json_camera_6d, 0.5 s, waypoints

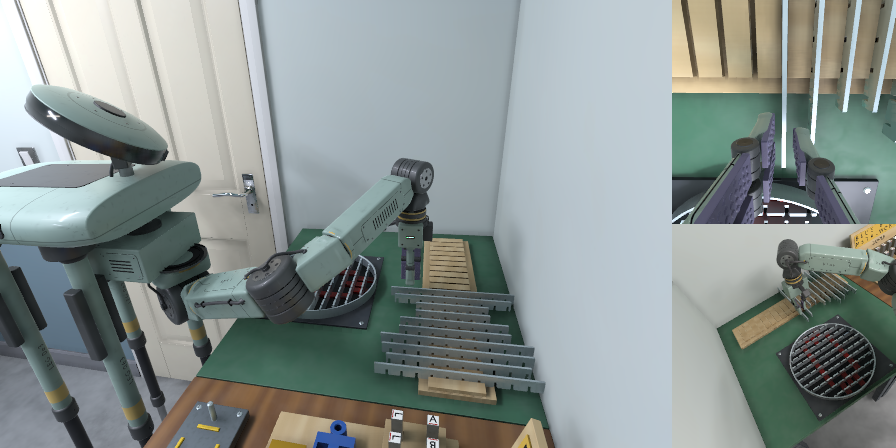R 177 122 900, 6 91 40, -22 41 -89, 15. Base. Camera 1444, -7 -91 -41
{"arm": {"position": [0.177, 0.122, 0.900], "rotation": [0.973, 0.033, -0.227, -0.220, 0.408, -0.886], "gripper": 0.015}, "base": [0.000, 0.000, 0.000]}

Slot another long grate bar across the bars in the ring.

{"arm": {"position": [0.259, 0.132, 0.885], "rotation": [0.973, 0.028, -0.228, -0.219, 0.415, -0.883], "gripper": 0.015}, "base": [0.000, 0.000, 0.000]}
